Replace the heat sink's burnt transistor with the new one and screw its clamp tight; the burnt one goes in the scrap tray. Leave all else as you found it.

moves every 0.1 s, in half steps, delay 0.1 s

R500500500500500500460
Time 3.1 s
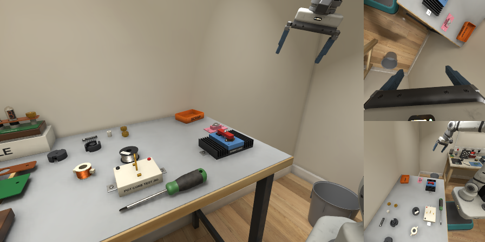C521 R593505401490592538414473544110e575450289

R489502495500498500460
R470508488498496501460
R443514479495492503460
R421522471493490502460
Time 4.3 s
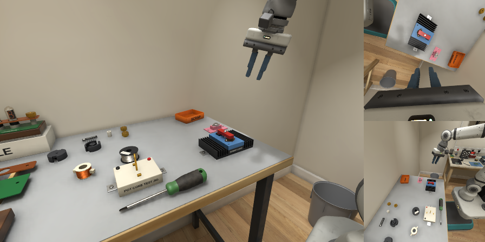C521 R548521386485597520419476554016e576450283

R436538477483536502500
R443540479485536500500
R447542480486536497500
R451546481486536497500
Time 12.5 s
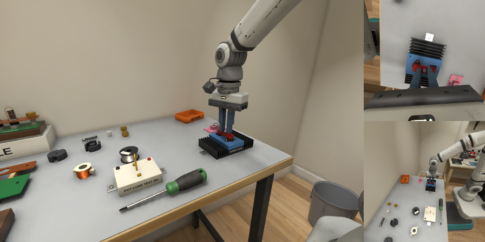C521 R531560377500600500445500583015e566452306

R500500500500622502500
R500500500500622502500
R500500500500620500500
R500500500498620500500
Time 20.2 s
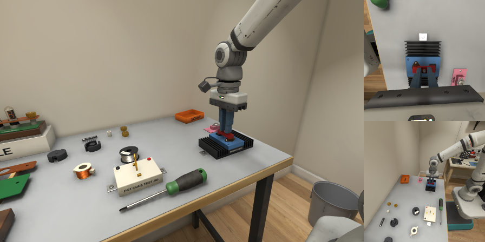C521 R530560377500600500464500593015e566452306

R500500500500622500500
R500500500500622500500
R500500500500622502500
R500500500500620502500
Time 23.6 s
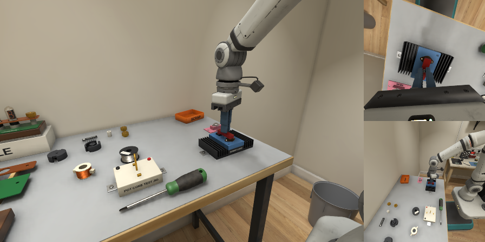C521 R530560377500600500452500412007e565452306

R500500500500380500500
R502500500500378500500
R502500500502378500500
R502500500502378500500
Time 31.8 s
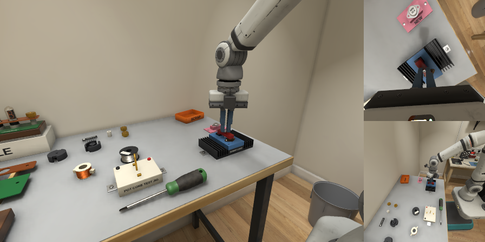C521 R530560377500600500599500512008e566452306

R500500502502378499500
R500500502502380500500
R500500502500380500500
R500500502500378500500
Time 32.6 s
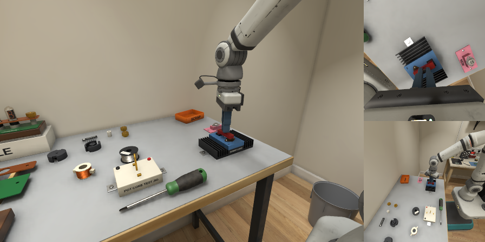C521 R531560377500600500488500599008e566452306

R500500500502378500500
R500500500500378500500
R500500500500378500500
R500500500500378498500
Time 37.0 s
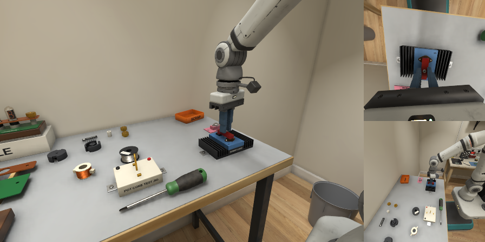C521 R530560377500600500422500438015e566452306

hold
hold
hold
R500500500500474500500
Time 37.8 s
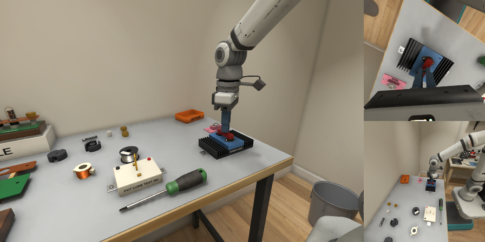C521 R530560377500600500472500404007e566452306

R502500500500380498500
R502500500500378498500
R502500500500378500500
R502500500500378500500
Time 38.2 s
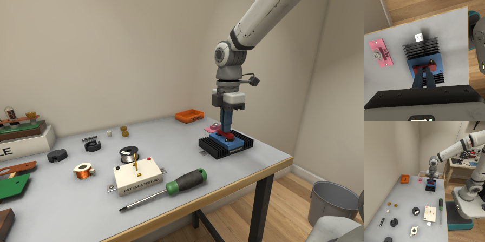C521 R530560377500600500552500415007e566452306

R502500500502378500500
R502500500502378500500
R502500500500380498500
R502500500500380498500
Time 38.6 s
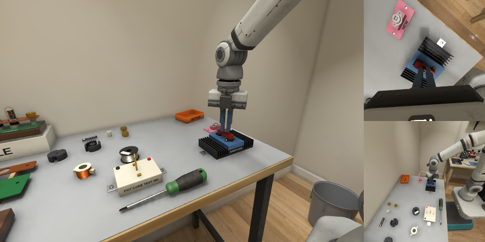C521 R530560377500600500598500481007e566452306

R500500500500378498500
R500500500502378500500
R500500500500378500500
R500500500500380500500
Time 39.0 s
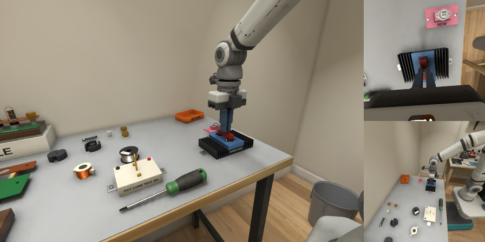C521 R530560377500600500580500560007e566452306

R500500500500380498500
R500500500502378500500
R500500500502378500500
R500500500500378500500
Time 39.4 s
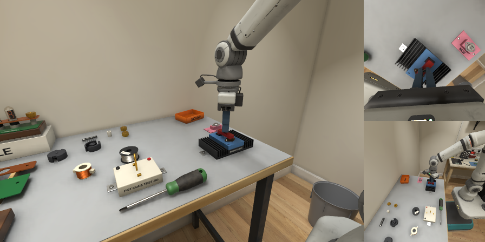C521 R530560377500600500509500600007e566452306

R500500500500378498500
R500500500500378500500
R500500500502380500500
R500500500502380500500
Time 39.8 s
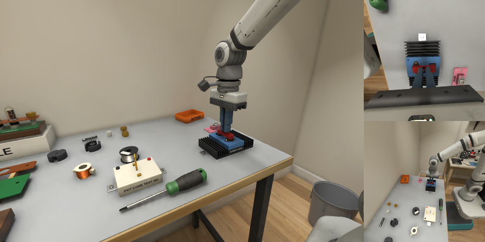C521 R530560377500600500432500573007e566452306

R500500500502378500500
R500502500500378500500
R500500500500378500500
R500500500500404500510
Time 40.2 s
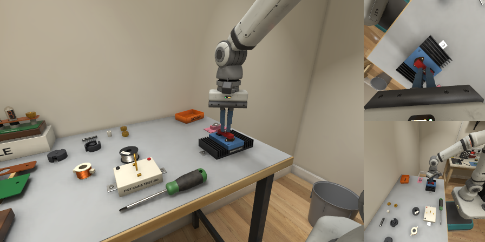C521 R530560377500600500400500498007e566452306

R500502500500448500508
hold
hold
R500498500500526500500
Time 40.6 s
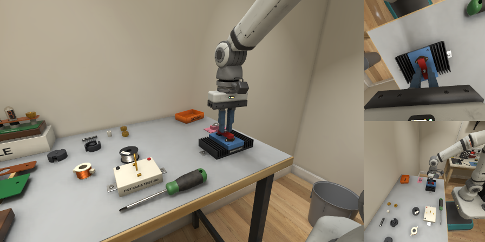C521 R530560377500600500403500476015e566452306

R500498500500570500500
R500500500500606500500
R500500500500620500500
R500500500500622500500
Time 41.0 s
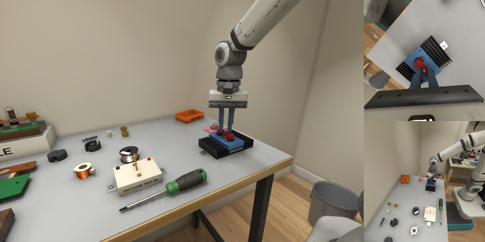C521 R530560377500600500403500526015e566452306

R500498500500622500500
R500500500500620500500
R500500500500620500500
R500500500500622500500
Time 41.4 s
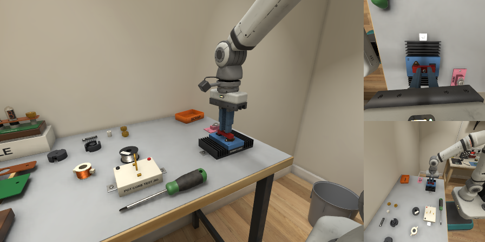C521 R530560377500600500454500589015e566452306

R500500500498622501500
R500500500498622501500
R502500500500620500500
R500500500500620500500
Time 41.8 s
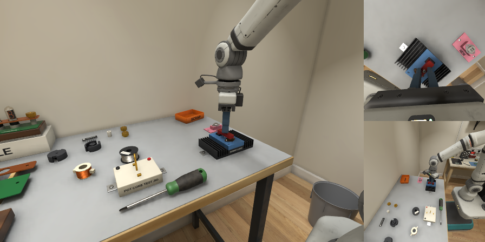C521 R530560377500600500536500593015e566452306

R500500500500622500500
R500500500500622500500
R500500500500622500500
R500498500500620502500
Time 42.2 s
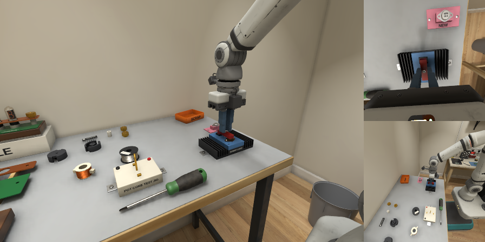C521 R530560377500600500596499527015e566452306

R500498500500622502500
R500500500500622502500
R500500500498622500500
R500500500498620500500
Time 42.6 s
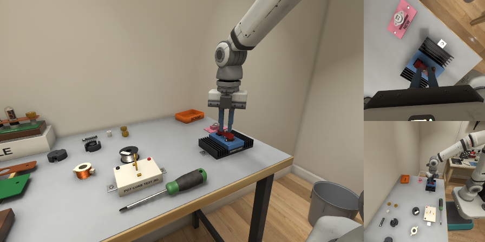C521 R530560377500600500589500455015e566452306

R500500500500620500500
R500500498500622500500
R500500500500622500500
R500500500500622500500
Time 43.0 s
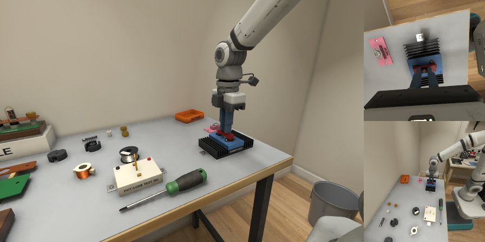C521 R531560377500600500527500404015e566452306

R500500500500620500500
R500500500500620502500
R500500500500622502500
R500500500500598500500
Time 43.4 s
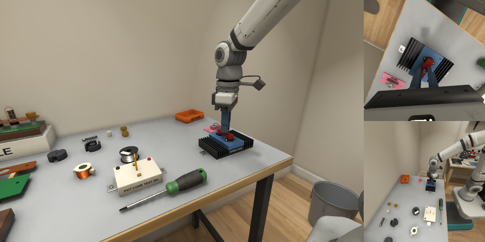C521 R530560377500600500438499421015e566452306

R500498500500552498500
hold
R500500500
hold
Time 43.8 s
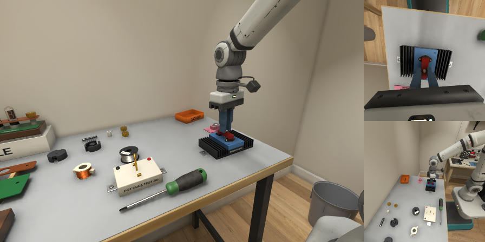C521 R530560377500600500422500438015e565452306

R500500500500500500485
hold
hold
hold
R502500500500492500500
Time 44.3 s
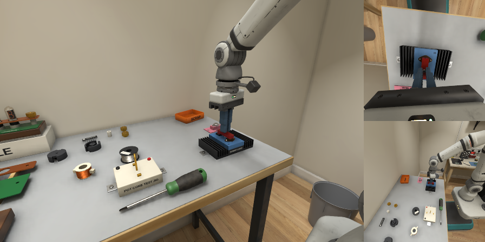C521 R530560377500600500422500438008e565452306

R502500500500454500500
R502500500500410500500
R502500500500384500500
R502500500500378500500
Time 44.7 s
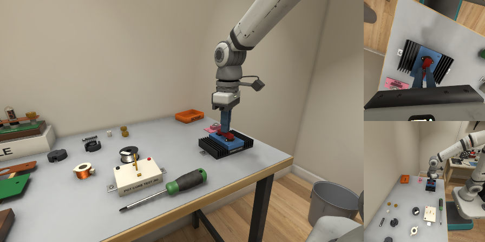C521 R530560377500600500452500412008e565452306

R502500500500378500500
R502500500500378500500
R502500500500378500500
R502500500502376500500
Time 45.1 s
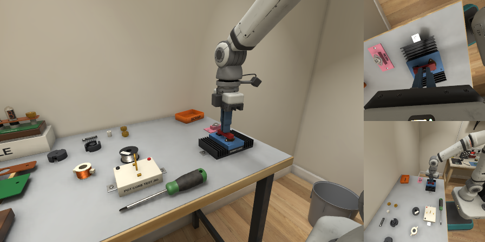C521 R530560377500600500542500409008e566452306

R502500500502376500500
R501500502502378499500
R501500502500378498500
R501500502500378498500
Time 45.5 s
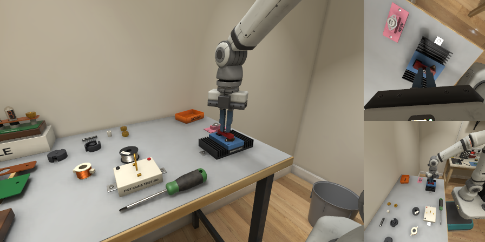C521 R530560377500600500596500471008e566452306

R501500502500378500500
R500500502502380500500
R500500502502380500500
R500500502502378499500
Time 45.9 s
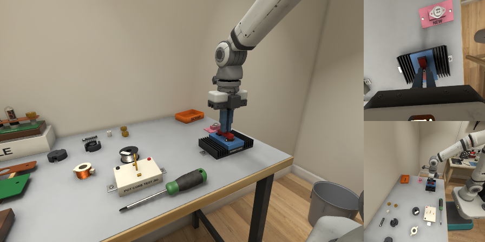C521 R531560377500600500586500551008e566452306

R500500502502378499500
R500500502502378500500
R500500502500378500500
R500500502500378500500
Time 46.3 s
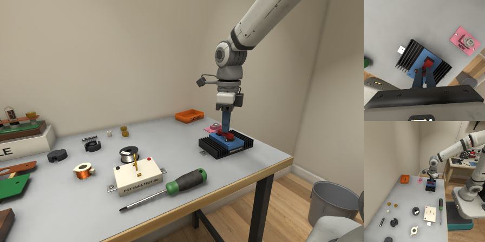C521 R531560377500600500519500598008e566452306

R500500502502380500500
R500500500502380500500
R500500500502378500500
R500500500500378500500
